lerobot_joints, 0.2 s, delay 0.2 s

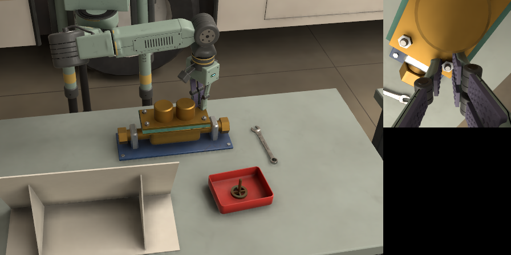R joints 12 115 -76 108 -62 94 149, 512 324 120, 0 0 -100, -74 -67 0, 13. Torso joints 604. Base. Camera 1814 242 1130, -76 3 -65, 2 100 3
{"j1.pos": 11.9, "j2.pos": 115.1, "j3.pos": -76.1, "j4.pos": 108.5, "j5.pos": -61.7, "j6.pos": 94.2, "j7.pos": 148.5, "grip.pos": 10, "t1.pos": 603.6, "forward.pos": 0.0, "left.pos": 0.0, "turn_left.pos": 0.0}

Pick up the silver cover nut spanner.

{"j1.pos": 11.8, "j2.pos": 115.3, "j3.pos": -76.1, "j4.pos": 108.5, "j5.pos": -61.6, "j6.pos": 94.1, "j7.pos": 149.0, "grip.pos": 23, "t1.pos": 603.6, "forward.pos": -0.1, "left.pos": -0.3, "turn_left.pos": 0.0}
